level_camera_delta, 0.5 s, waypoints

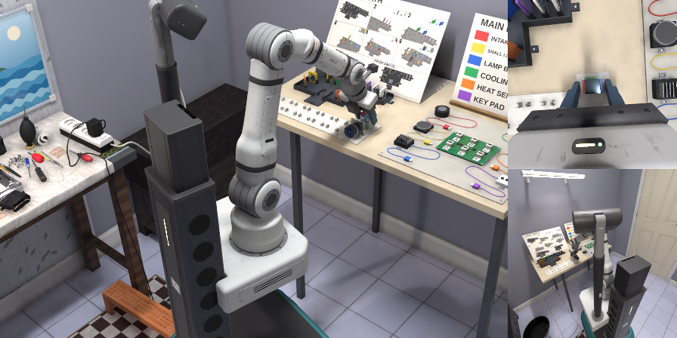R 274 1132 1864, 29 90 32, 74 0 -68, 46. Base. Camera 1968, -4 57 82, 100 7 0

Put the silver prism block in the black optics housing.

R501500500500500500482 B500500500
